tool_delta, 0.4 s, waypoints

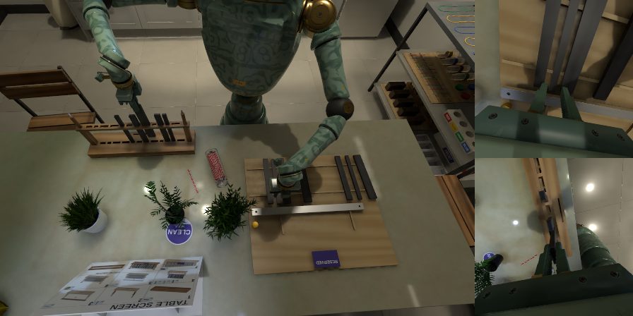R -379 733 623, -2 100 0, -6 0 100, 9. L 197 937 344, 2 100 -1, 100 -2 6, 27. Base. Camera 1013, 2 88 48, 100 -2 0

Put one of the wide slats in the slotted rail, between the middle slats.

R499500540500501500491 L500501497500500500500 B500500500
